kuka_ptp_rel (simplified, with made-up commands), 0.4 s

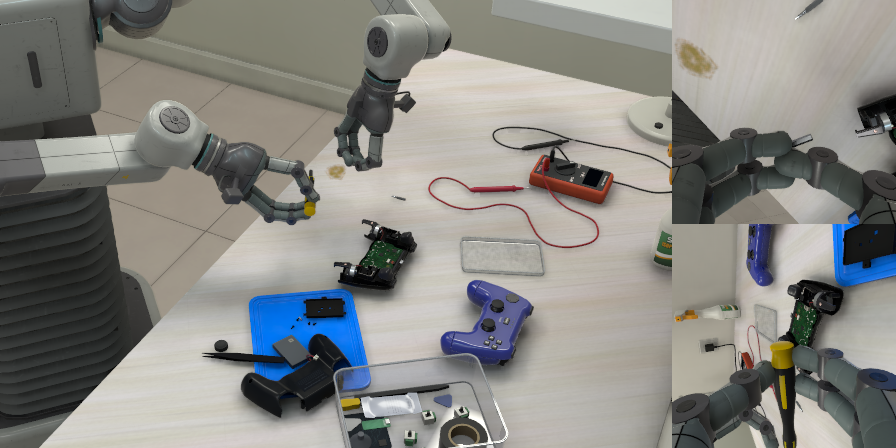R joints 104 -14 -106 88 28 -36 -109, 492 423 877, 34 80 -50, -15 -48 -86, 10, tips 0 -14 144, 12 13 146, -12 13 146. L joints 55 119 -58 105 -58 75 -5, 382 544 846, -6 -25 -97, 98 15 -10, 0, tips 0 3 128, 12 -3 130, -12 0 129. Torso joints 122. Camera 1587 58 1738, -74 28 -62, 35 94 1

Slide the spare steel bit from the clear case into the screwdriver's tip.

R: GRIP(0.0)
L: PTP_REL {A1 9.11, A2 4.54, A3 -7.48, A4 7.95, A5 0.46, A6 1.22, A7 -35.00}
